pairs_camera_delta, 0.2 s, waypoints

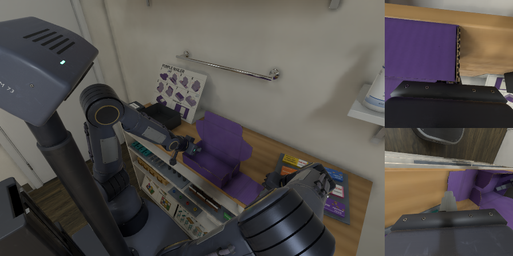R 258 240 681, -29 47 83, -77 -63 9, 0. L 26 102 937, 55 23 81, -71 -37 59, 9. Base. Camera 1433, -3 -82 -58

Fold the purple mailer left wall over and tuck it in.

R: position x=+0 y=+18 z=+13 rotation rx=+1.4 ry=+4.6 rz=+8.2 | L: position x=-1 y=+0 z=+2 rotation rx=-2.2 ry=+1.6 rz=-2.2 grip=-4 | base forward=+0 left=+0 turn_left=+0.0
